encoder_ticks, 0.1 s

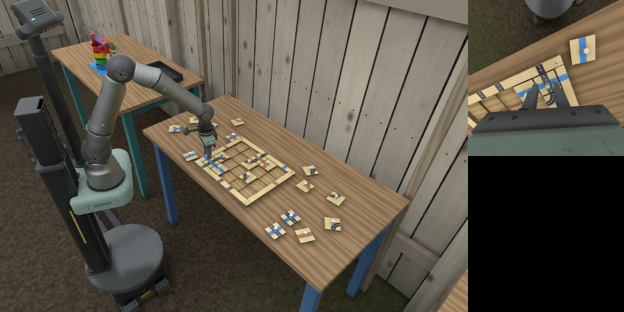R joints 6 21 3 113 -1 46 -8, 495 -27 856, 0 1 -100, -9 100 1, 30. Torso joints 412. Base. Camera 284 -1169 1809, 22 74 -64, 96 -28 0
2113,2287,2077,3337,2039,2566,1959,30,412,0,0,2048

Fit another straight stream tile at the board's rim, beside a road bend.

2070,2241,2102,3416,2031,2533,1975,30,412,0,0,2048
